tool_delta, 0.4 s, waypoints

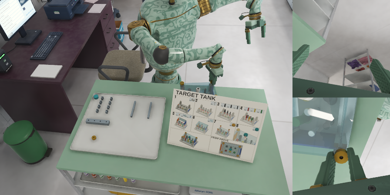R 311 942 983, 2 100 0, -32 1 95, 22. L 602 825 1209, 19 92 -34, 87 0 49, 110. Base. Camera 1056, -6 73 68, 100 8 0

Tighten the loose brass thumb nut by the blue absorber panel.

R499500500502500600478 L500500500 B500500500
